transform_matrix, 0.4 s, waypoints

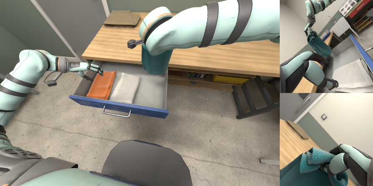R 594 36 1001, 47 0 -88, 88 0 47, 7, tips 11 33 103, 17 52 105, 4 53 105. L 454 312 872, 15 -30 -94, -42 84 -34, 53, tips 13 -6 105, 18 -72 105, 4 -72 105. Base. Head 12 46. Camera 205 18 1231, 47 14 -87, 19 -98 -5
right matrix: 0.000 0.880 0.475 0.594 1.000 -0.001 0.003 0.036 0.004 0.475 -0.880 1.001; gripper: 0.007; thumb: 0.011 0.033 0.103; index: 0.017 0.052 0.105; middle: 0.004 0.053 0.105
left matrix: -0.894 -0.422 0.150 0.454 -0.448 0.841 -0.302 0.312 0.002 -0.337 -0.941 0.872; gripper: 0.053; thumb: 0.013 -0.006 0.105; index: 0.018 -0.072 0.105; middle: 0.004 -0.072 0.105
base: 0.000 0.000 0.000
head: 0.201 0.800

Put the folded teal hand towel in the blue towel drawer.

right matrix: 0.001 0.858 0.513 0.622 1.000 -0.002 0.000 0.037 0.001 0.513 -0.858 0.889; gripper: 0.000; thumb: 0.018 0.067 0.082; index: 0.017 0.028 0.093; middle: 0.004 0.040 0.099
left matrix: -0.894 -0.422 0.149 0.454 -0.448 0.842 -0.302 0.312 0.002 -0.337 -0.942 0.872
